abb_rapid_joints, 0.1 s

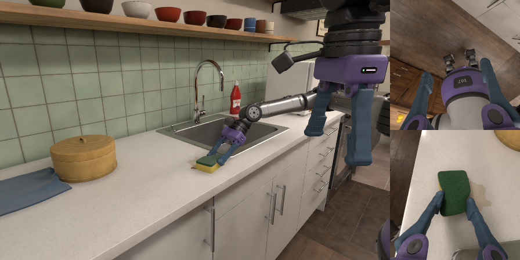R joints 95 90 -104 105 109 -37 -29, 511 -441 26, 63 40 -67, 54 -84 0, 44. L joints 124 11 -87 90 -56 98 -97, 376 -7 247, 0 0 -100, 0 -100 0, 100. Torso joints 187. Camera 579 317 367, 1 -96 -30, -100 0 -1
T_ROB_R: MoveAbsJ [95.4,90.1,-103.7,105.3,109.2,-37.0,-29.2], vmax, fine, tool0;
T_ROB_R: g_MoveTo 44.1;
T_ROB_L: MoveAbsJ [124.2,10.9,-87.2,90.3,-56.0,98.2,-97.2], vmax, fine, tool0;
T_ROB_L: g_MoveTo 100.0;
Set_torso [186.7];

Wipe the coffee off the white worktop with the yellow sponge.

T_ROB_R: MoveAbsJ [94.6,87.0,-103.5,104.7,107.4,-36.1,-25.9], vmax, fine, tool0;
T_ROB_R: g_MoveTo 42.7;
T_ROB_L: MoveAbsJ [124.1,10.9,-87.3,90.2,-56.1,98.3,-97.3], vmax, fine, tool0;
